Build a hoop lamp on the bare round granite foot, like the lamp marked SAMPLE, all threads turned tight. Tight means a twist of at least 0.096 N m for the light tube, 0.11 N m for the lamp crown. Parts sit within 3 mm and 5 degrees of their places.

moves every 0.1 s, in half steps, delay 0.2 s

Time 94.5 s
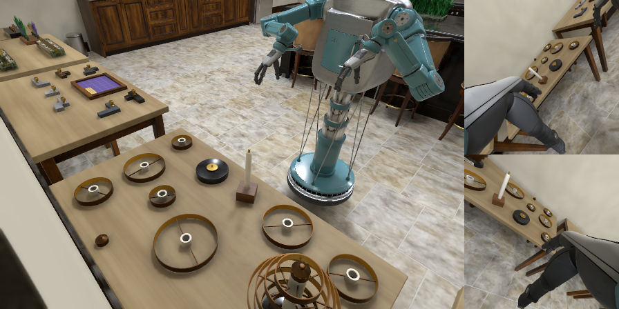C539 R543628559500600500415500447096t515488623i521606624m504606625e549586645 L616611507500600500585500553096t515512623i521394624m504394625e689608498

hold
L505502481e523484492
L512502451e558458483
L520504422e582440481
L523504407e575448490
L524504401
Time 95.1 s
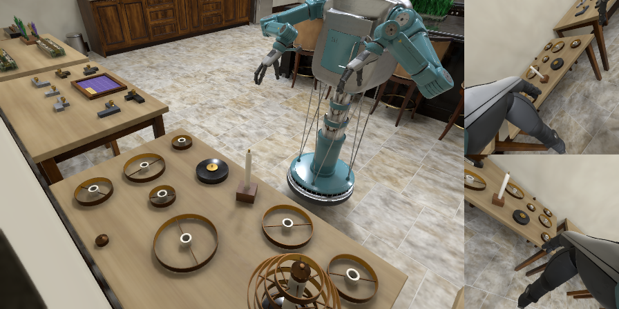C539 R543628559500600500415500447096t515488623i521606624m504606625e549586645 L618611497500600500585500553096t515512623i521394624m504394625e700601495

L522504399
L521504407
L520504422
L514502447
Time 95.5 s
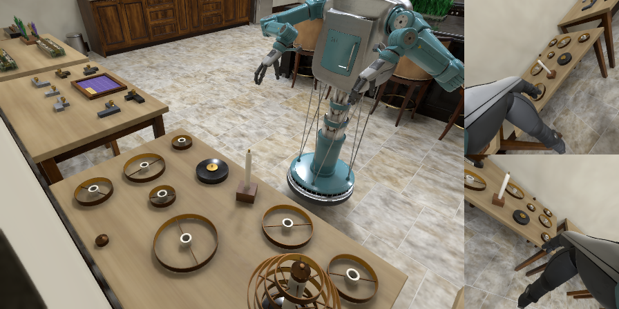C539 R543628559500600500415500447096t515488623i521606624m504606625e549587645 L623612477500600501585500553096t515512623i521394624m504394625e709596495

L506502477
L501500496
hold
hold
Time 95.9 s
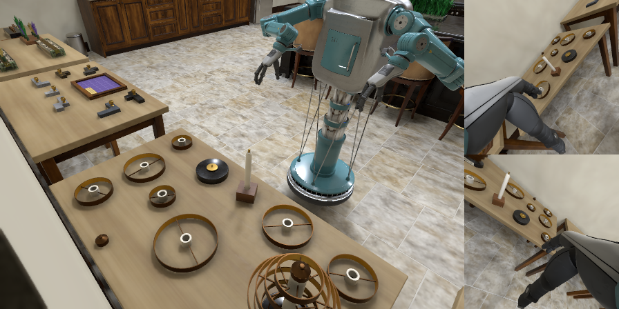C539 R543628559500600500415500447096t515488623i521606624m504606625e549587645 L625612470500600500585500553096t515512623i521394624m504394625e710595496

hold
B505501501
B512502503
B521503505
B529504507
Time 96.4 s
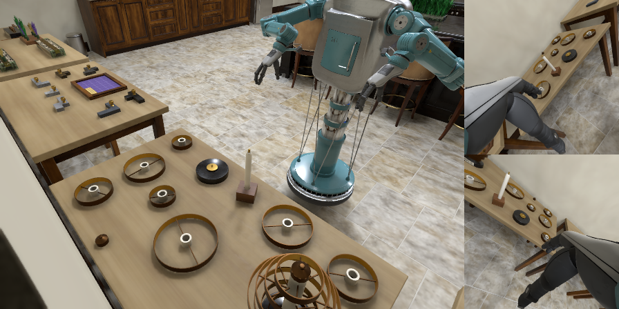C539 R543628559500600500416500446096t515488623i521606624m504606625e547587643 L624612469500600500584500554096t515512623i521394624m504394625e709595494

B536506508
B542507509
B548508511
B553509513
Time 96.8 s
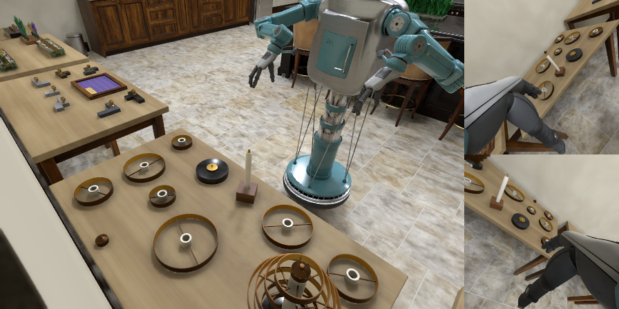C539 R533628547500600500417500445096t515488623i521606624m504606625e535587630 L617612459500600500583500555096t515512623i521394624m504394625e700595485

B558510514
B562511514
B564511515
B566511516
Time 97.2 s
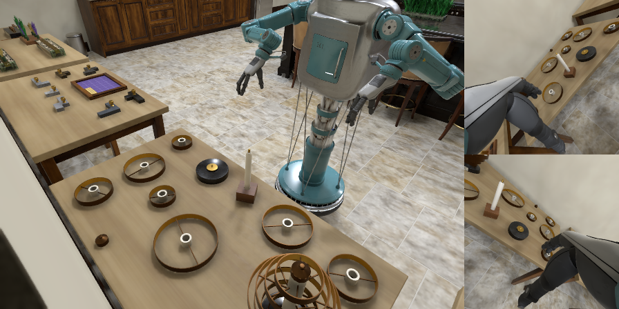C539 R520628528500600500419500442096t515488623i521606624m504606625e521587613 L607612443500600500581500558096t515512623i521394624m504394625e690595474

B568512516
B568512516
B566511516
B564511515
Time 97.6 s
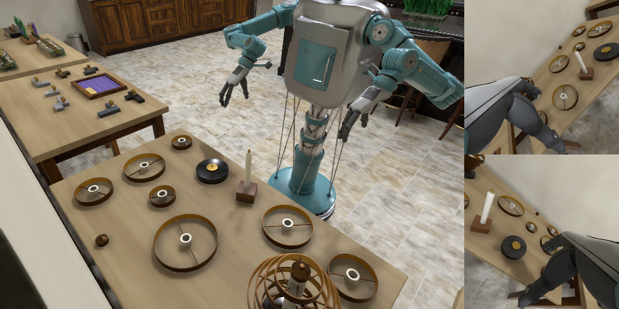C539 R500628497500600500422500437096t515488623i521606624m504606625e493587578 L591612417500600500578500563096t515512623i521394624m504394625e671595450

B562511514
B559510514
B554509513
B548508511
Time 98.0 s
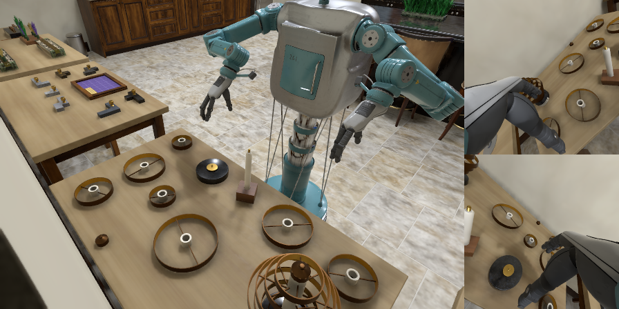C539 R484628469500600500425500434096t515488623i521606624m504606625e474587551 L579612394500600500575500566096t515512623i521394624m504394625e658595431

B542507510
B536506509
B529505507
B521503505
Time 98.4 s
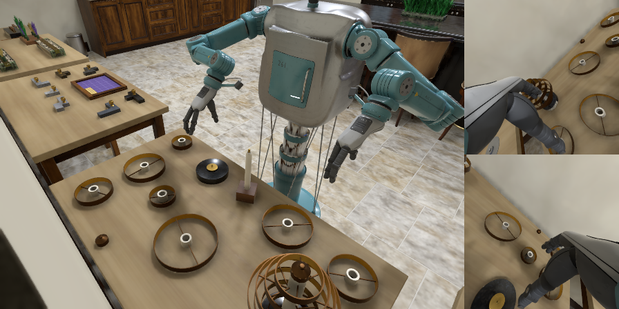C539 R474628449500600500427500431096t515488623i521606624m504606625e462587532 L571612377500600500573500569096t515512623i521394624m504394625e649595418

B513502503
hold
hold
hold
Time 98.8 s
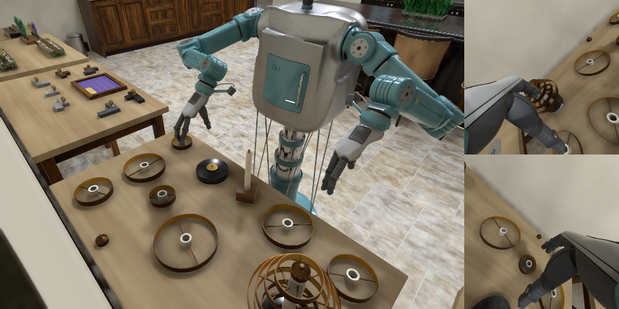C539 R470628441500600500428500430096t515488623i521606624m504606625e458587526 L568613370500600500572500570096t515512623i521394624m504394625e646595413

hold
hold
hold
hold
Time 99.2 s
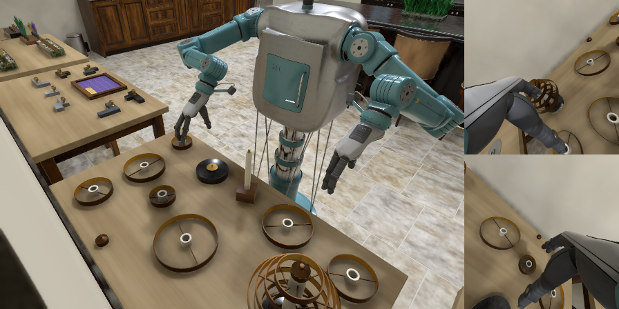C539 R470628441500600500428500430096t515488623i521606624m504606625e458587526 L568612371500600500572500570096t515512623i521394624m504394625e646595414

R530502495500490500500t500502501i500498501m500498500
R559506488500480500500t500507501i500493501m500492500
R582508483500474500500t500511501i500489501m500488500
R592508481500470500500t500512500i500487500m500488500
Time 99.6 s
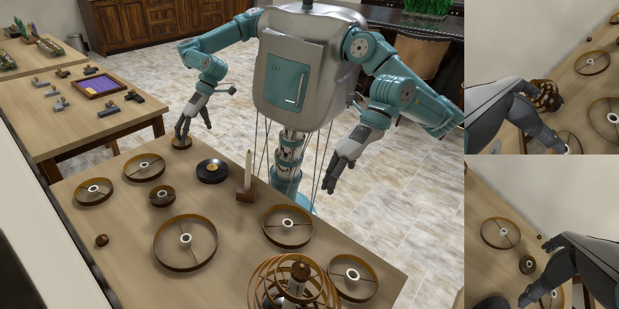C539 R472628441500600500430500428096t515488623i521605624m504606625e458587525 L568612371500600500572500570096t515512623i521394624m504394625e646595413

R598508482500466500500t500512500i500489500m500488500
R598510482500466500500t500512500i500489500m500488500e525504464
R598510482500468500500t500514500i500488500m500488500e528502461
R594508483500470498500t500507500i500493500e530504463
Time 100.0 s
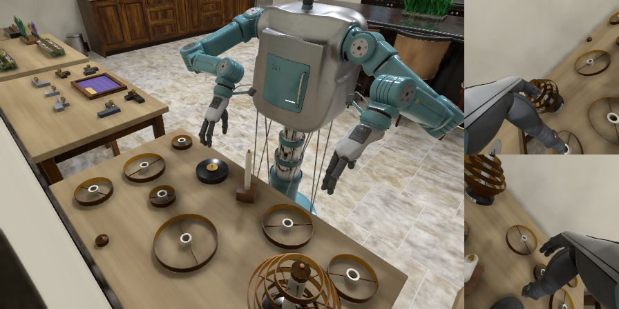C539 R493630437500600500450500413070t515504624i521589625m504590625e464589517 L568612371500600500572500570096t515512623i521394624m504394625e646595413

R581506485500472498500t500509500i500495500m500498500
R565506487500478500500t500499500m500498500
R537504492500488500500t500503500i500497500m500496500
Rt500508499i500493499m500496499
